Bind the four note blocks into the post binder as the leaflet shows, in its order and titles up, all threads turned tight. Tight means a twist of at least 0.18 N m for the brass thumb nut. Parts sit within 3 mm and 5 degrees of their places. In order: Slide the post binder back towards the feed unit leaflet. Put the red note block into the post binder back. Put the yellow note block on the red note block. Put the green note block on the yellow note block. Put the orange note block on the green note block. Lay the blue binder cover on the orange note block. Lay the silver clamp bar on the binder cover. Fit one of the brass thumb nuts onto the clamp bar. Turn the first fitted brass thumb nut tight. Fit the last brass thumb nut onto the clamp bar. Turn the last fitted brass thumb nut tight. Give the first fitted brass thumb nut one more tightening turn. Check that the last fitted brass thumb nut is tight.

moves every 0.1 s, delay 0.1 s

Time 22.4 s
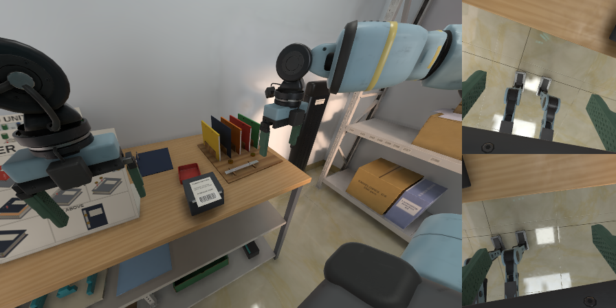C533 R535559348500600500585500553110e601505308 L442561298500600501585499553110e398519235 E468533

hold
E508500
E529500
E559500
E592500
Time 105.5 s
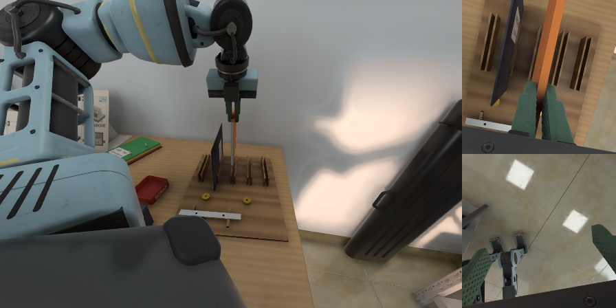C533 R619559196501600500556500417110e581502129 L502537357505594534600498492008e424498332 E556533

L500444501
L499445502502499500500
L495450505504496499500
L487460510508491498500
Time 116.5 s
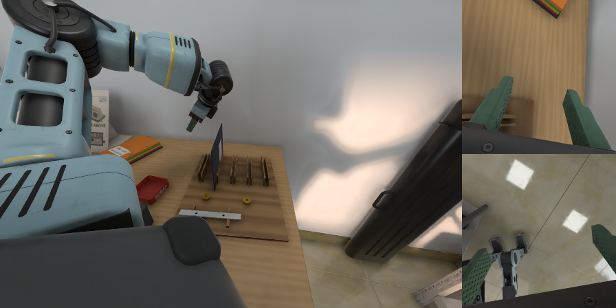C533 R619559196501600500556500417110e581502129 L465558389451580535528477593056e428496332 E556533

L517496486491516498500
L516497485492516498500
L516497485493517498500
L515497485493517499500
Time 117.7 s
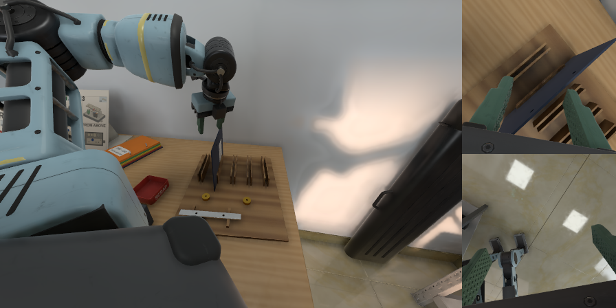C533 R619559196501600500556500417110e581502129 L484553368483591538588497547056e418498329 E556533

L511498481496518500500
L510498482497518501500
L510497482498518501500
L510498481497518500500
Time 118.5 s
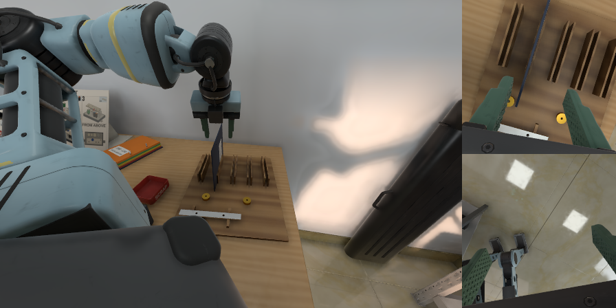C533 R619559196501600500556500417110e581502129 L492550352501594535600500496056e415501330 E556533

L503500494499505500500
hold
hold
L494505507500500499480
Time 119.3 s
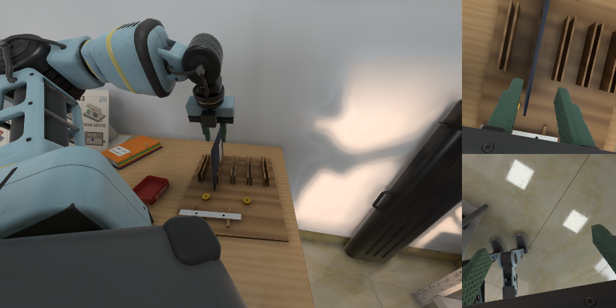C533 R619559196501600500556500417110e581502129 L489555355504594533600499491036e411509332 E556533

L497517503500500500500
L499516501
L499514500
L500508499
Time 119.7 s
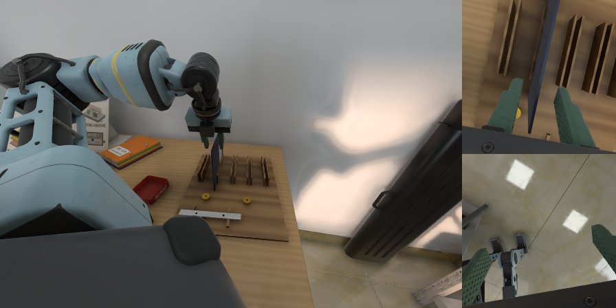C533 R619559196501600500556500417110e581502129 L487563356505594533600498491036e408515335 E556533

L500502500
L500500500
hold
L500500500500500500464
hold
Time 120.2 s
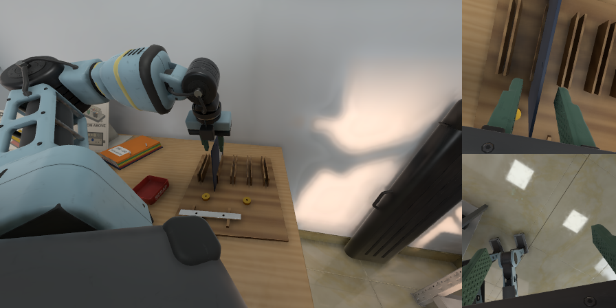C533 R619559196501600500556500417110e581502129 L487564356504594533600498491036e408517335 E556533

hold
hold
hold
hold
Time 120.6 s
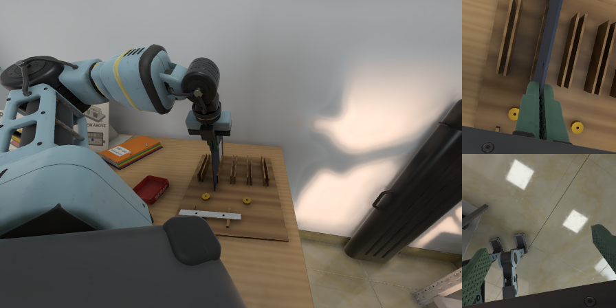C533 R619559196501600500556500417110e581502129 L487564356504594533600498491003e408516335 E556533

L500497500
L500483500
L501467500
L501454500
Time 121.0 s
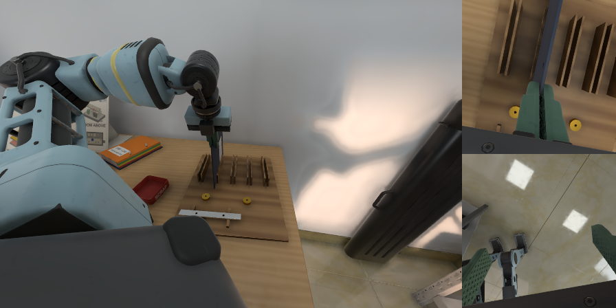C533 R619559196501600500556500417110e581502129 L487557356504594533600498491003e409513333 E556533

L501448500
L499446502501498500500
L497448505502496500500
L494458511503491499500
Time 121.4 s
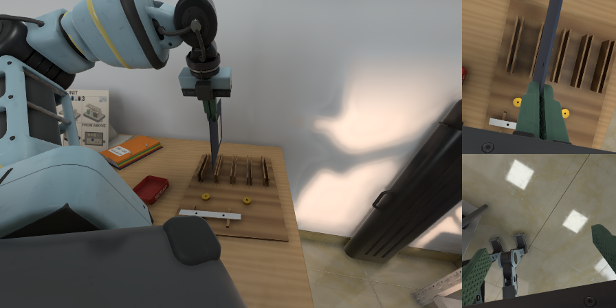C533 R619559196501600500556500417110e581502129 L487536357504594534600498493003e410503328 E556533

L490471516504485499500
L487489519504482499500
L487504519505482499500
L487511519505482499500
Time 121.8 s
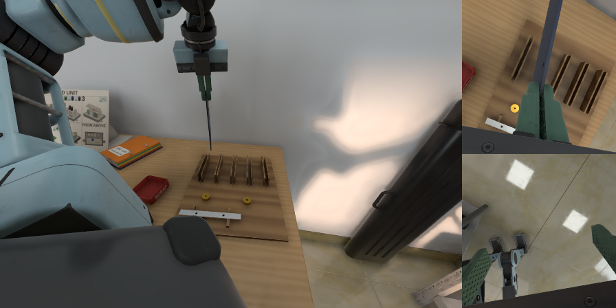C533 R619559196501600500556500417110e581502129 L482527364497592538599497516003e412497324 E556533

L486513519504482499500
L486513519504482498500
L486513519505482498500
L485513518506482499500
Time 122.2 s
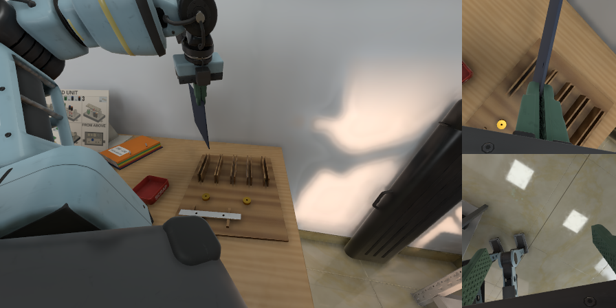C533 R619559196501600500556500417110e581502129 L476533372488590541590493542003e412498325 E556533

L485513517506483500500
L484513517506483500500
L483513517507482499500
L483512517507482499500
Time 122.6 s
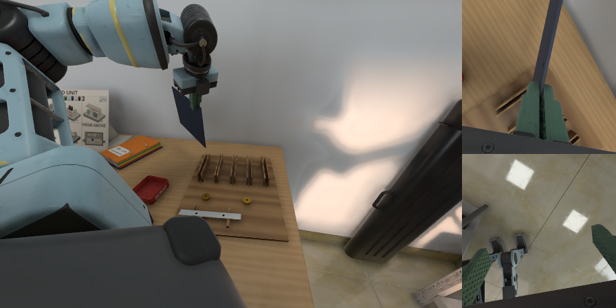C533 R619559196501600500556500417110e581502129 L469539380477587544576488564003e412499326 E556533

L483512516507483500500
L483512516507483500500
L482512515508483500500
L481512515508484501500
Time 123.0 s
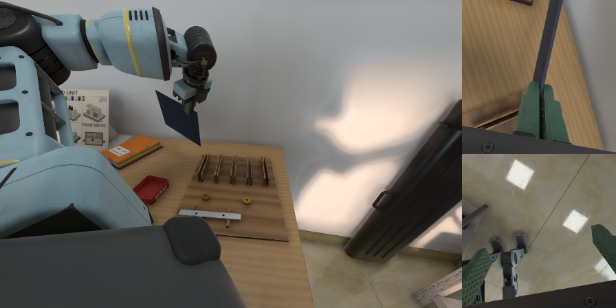C533 R619559196501600500556500417110e581502129 L460545388464582545553479582003e412500327 E556533

L481512515509484501500
L481512514509484501500
L481511513509484501500
L480511513510484501500
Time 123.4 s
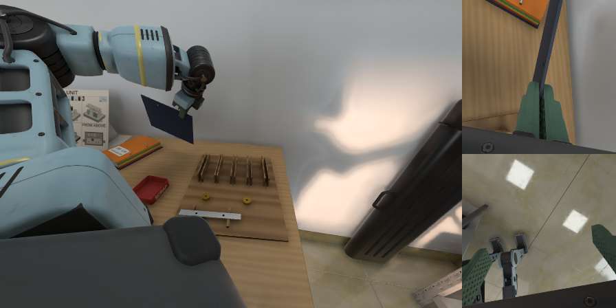C533 R619559196501600500556500417110e581502129 L453550393453576544535470589003e414500328 E556533

L480511513511484501500
L480510513511485501500
L479510512511486502500
L479510511512486502500
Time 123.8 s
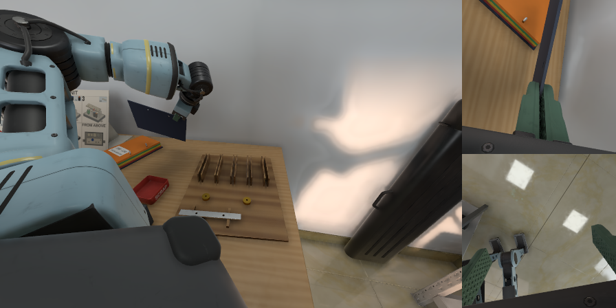C533 R619559196501600500556500417110e581502129 L443556400440568543511454588003e416502331 E556533

L479509511512486502500
L479508511512486502500
L479509510512486503500
L480508510513487503500e504510509
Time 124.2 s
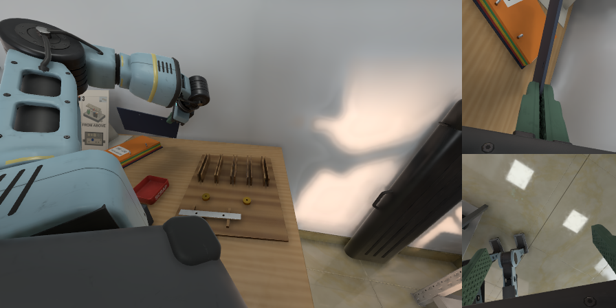C533 R619559196501600500556500417110e581502129 L433560405429558540494439579003e418505334 E556533

L479508509513487504500
L479507508514488504500
L480507508514489504500
L480506508514489504500
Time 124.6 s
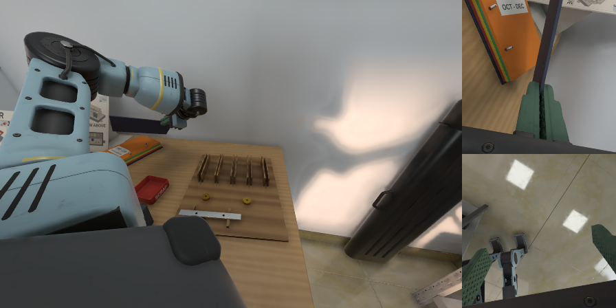C533 R619559196501600500556500417110e581502129 L424563409419546536484424563003e419509337 E556533

L479506507515489504500
L479506507515490505500e511504507
L480505507515490505500e513503507
L481504506515491505500e509508508
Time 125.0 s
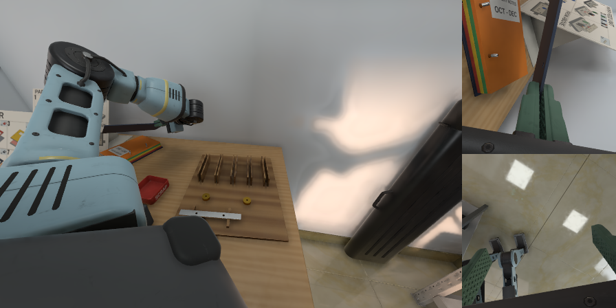C533 R619559196501600500556500417110e581502129 L415566412411533530481411541003e423512341 E556533

L481504505515491506500
L480505505515491506500
L481506505515491506500e510513509
L482509505515491505500e514513510
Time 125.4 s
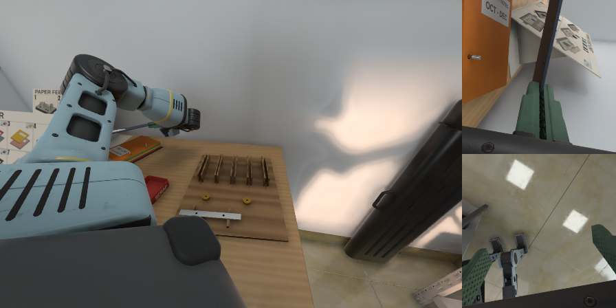C533 R619559196501600500556500417110e581502129 L407568414405521524484403520003e424517343 E556533

L484514504514492505500e513518511
L489521502509495504500e507521509
L495524501
L498516501
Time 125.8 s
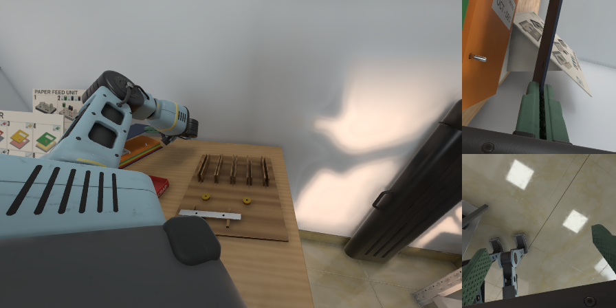C533 R619559196501600500556500417110e581502129 L401577415402511516489401502003e430526348 E556533

L500505500500500500500
hold
hold
hold
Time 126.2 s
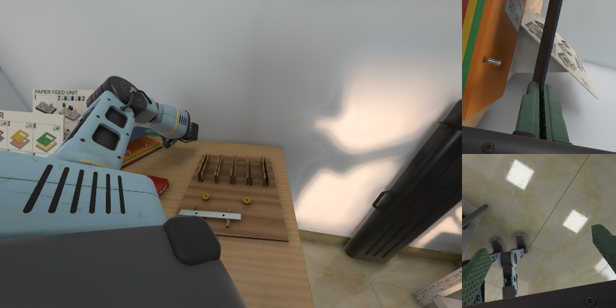C533 R619559196501600500556500417110e581502129 L401578415402512516489401501003e430527349 E556533

hold
L500507502500500501500
L500514504
L499518505499500501500
L500518504499501501500
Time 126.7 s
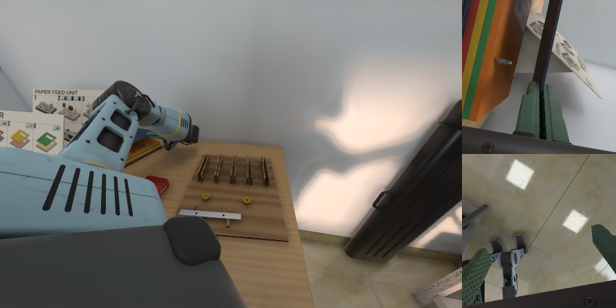C533 R619559196501600500556500417110e581502129 L401583416402511516489401502003e432531350 E556533

L500516503
L500513502500500501500
L500510501
L500507501
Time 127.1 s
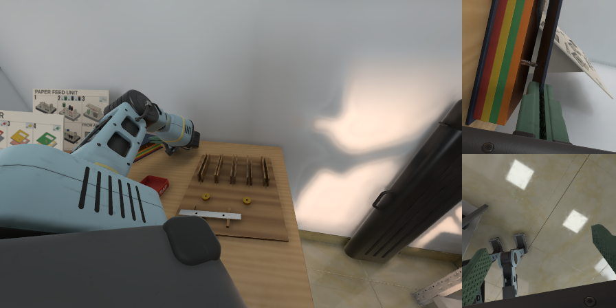C533 R619559196501600500556500417110e581502129 L401589417402510516491400502003e434535352 E556533

hold
L499503500
L498503500
L498505501
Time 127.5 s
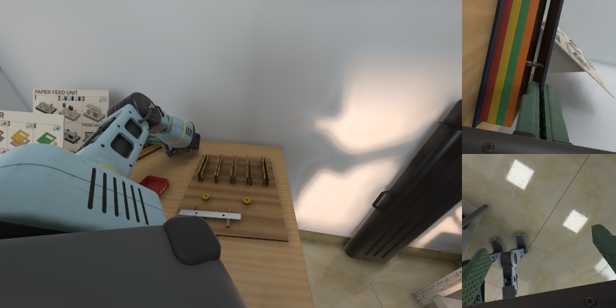C533 R619559196501600500556500417110e581502129 L401590418402509516492400503003e436536352 E556533

hold
hold
hold
L498503500
L498502500
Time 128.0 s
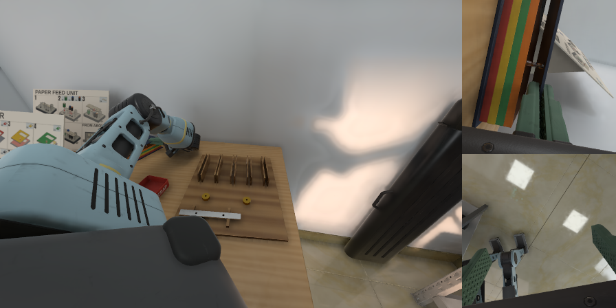C533 R619559196500600500556500417110e581502130 L400590418402508516492400502003e436537352 E556533

L498501500
L498499500
L498498500500499499500
L499498500
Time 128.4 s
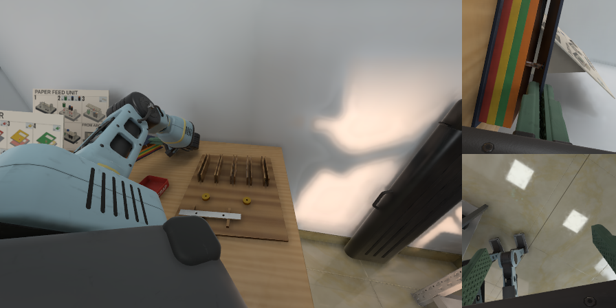C533 R619559196501600500556500417110e581502129 L400589417402509516491400502003e435536352 E556533

hold
hold
L500501500
hold
